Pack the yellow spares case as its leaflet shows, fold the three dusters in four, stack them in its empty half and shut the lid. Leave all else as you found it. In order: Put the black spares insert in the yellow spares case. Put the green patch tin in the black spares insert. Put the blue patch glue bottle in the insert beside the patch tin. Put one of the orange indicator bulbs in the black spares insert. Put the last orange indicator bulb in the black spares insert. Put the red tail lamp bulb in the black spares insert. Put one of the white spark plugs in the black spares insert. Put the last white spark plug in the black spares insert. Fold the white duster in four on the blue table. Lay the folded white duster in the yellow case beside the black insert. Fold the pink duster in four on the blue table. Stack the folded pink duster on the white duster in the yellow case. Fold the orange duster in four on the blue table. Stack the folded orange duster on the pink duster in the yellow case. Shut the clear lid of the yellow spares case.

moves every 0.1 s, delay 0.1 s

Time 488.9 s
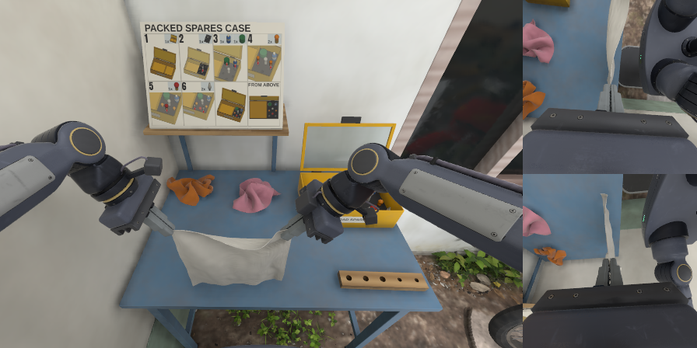C542 R509602318442581501500501400002e576534251 L449599319539592500499501400001e416535243 E500541

R500513518 L500514517
R501513516 L500513516
R501513516 L500513516
R500513516 L500513515
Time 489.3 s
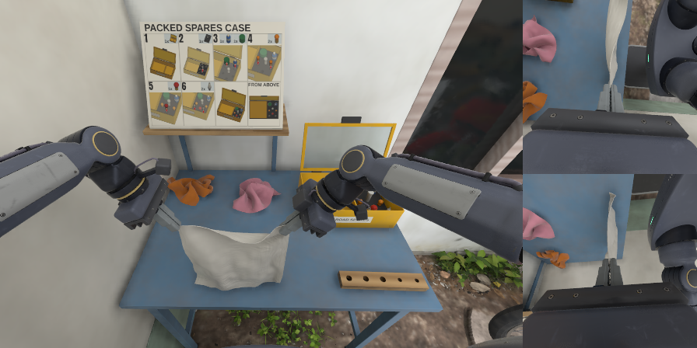C542 R510608326442581500500500400002e574534259 L449605326539592500499500400001e418534251 E500541

R500513516 L500513516
R500514516 L500513516
R500513515 L501513515
R500513515 L501513515
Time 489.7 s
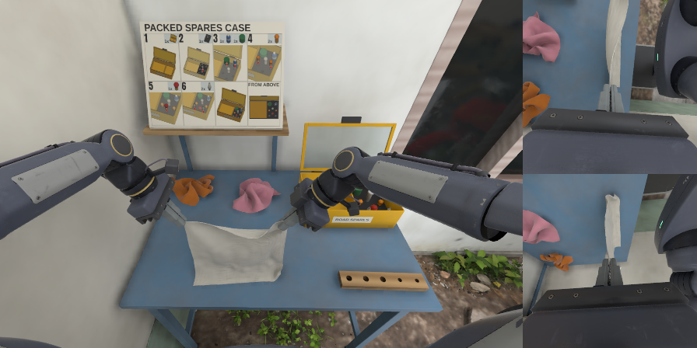C542 R509615333442581500500500400002e572535268 L449611334539592499499500400001e420534260 E500541

R501513516 L500513515
R501513516 L500513516
R500514515 L500513516
R500513515 L500513516
